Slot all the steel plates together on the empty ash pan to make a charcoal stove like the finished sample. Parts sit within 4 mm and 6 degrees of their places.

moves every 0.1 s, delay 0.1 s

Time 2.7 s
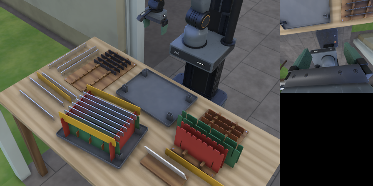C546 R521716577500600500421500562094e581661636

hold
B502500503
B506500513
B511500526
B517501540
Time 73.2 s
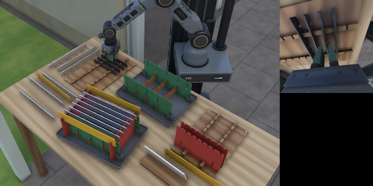C546 R461777592500600500565500576016e531680595

R501507500499500500500
hold
R500500500
R500500499500500500484
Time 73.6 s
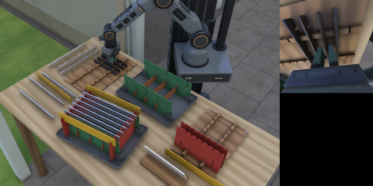C546 R461780593500600499565501576016e530681595

hold
hold
hold
hold
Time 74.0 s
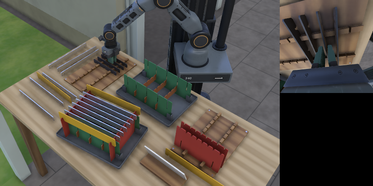C546 R461780592500600499565501576008e530681595

hold
R500499500
R500495500
R500489500
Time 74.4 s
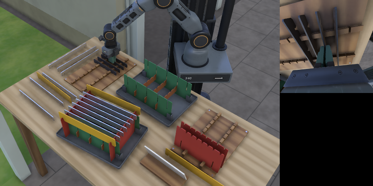C546 R461780592500600499565501576003e530681595

R499486500
R499486500
R500491500
R500496500
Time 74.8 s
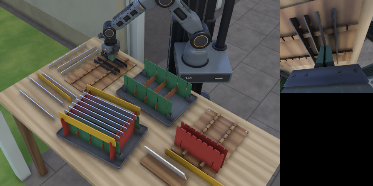C546 R461775592500600499565501576003e532679595

R500499500
hold
R501498499
R504493495
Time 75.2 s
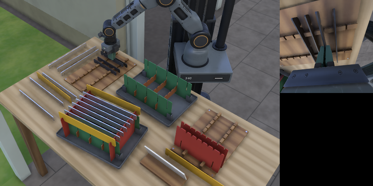C546 R461774592500600499565501576003e532679595

R508487490
R514477482
R519471476
R523468471
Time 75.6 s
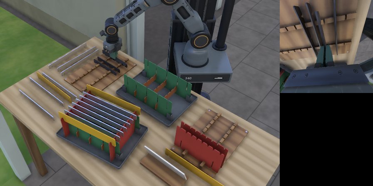C546 R466767587499600499565501576003e537675593

R525468468
R526471466
R528474465
R529478463
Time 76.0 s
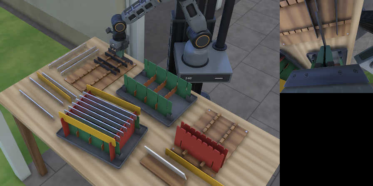C546 R477754573499600499565501576003e549668590

R530481462
R531485460
R531489460501500499500
R532494459
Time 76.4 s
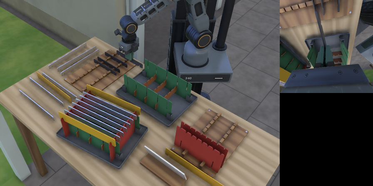C546 R490747556499600500565501576003e560664588

R532497459
R532500459
R532502459
R532506459
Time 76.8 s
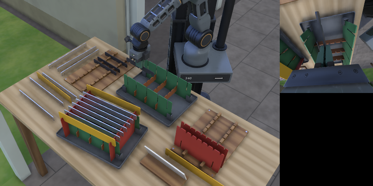C546 R503746539500600501565500576003e566663585

R531511461
R526517466
R520520474
R512519485
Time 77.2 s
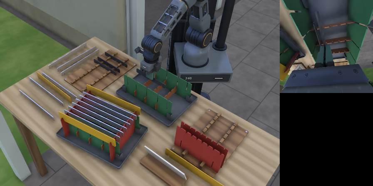C546 R515751524500600501565499576003e567664580

R505515493
R501509498
hold
hold
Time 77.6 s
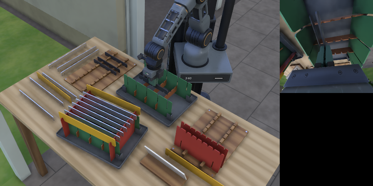C546 R518757521500600500565500576003e565665576

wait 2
R500504500
R501509500
R501512499
R501512499499500501500
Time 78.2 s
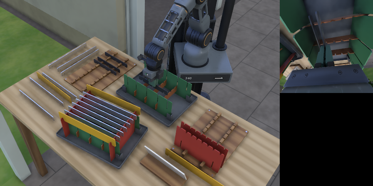C546 R518759521500600500565500576003e564666576

R501511500
R501510500
R500510500
R500510500
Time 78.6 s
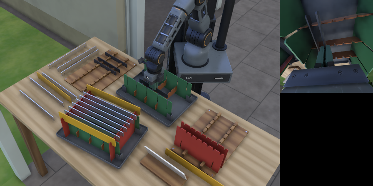C546 R518764520499600499565501576003e563667574

R500510500
R500510500500500500510
R500507500
R500503501
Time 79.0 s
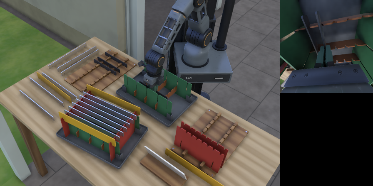C546 R518768520500600499565501576003e562668572

hold
hold
hold
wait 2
R500490500
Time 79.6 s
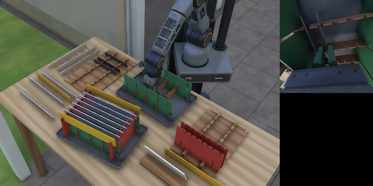C546 R518769520500600499565501576012e561668572

R500479500
R500467500
R499462500
R497468503
